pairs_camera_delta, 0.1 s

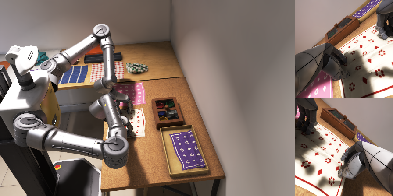R -138 195 1376, 5 78 63, 99 -10 5, 32, tips 15 27 134, 25 74 135, 7 75 135, -11 75 131. L -146 84 1512, 5 78 63, -99 10 -5, 31, tips 15 -27 134, 25 -74 135, 6 -75 136, -12 -75 131. Base. Camera 1805, -4 -78 -63

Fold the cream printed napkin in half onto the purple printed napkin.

R: position x=+0 y=+0 z=+0 grip=-1 thumb thumb_x=+0 thumb_y=+0 thumb_z=+0 index index_x=+0 index_y=+0 index_z=+0 middle middle_x=+0 middle_y=+0 middle_z=+0 ring ring_x=+0 ring_y=+0 ring_z=+0 | L: position x=+0 y=+1 z=+0 grip=+1 thumb thumb_x=+0 thumb_y=+0 thumb_z=+0 index index_x=+0 index_y=+0 index_z=+0 middle middle_x=+0 middle_y=+0 middle_z=+0 ring ring_x=+0 ring_y=+0 ring_z=+0 | base forward=+0 left=+0 turn_left=+0.0
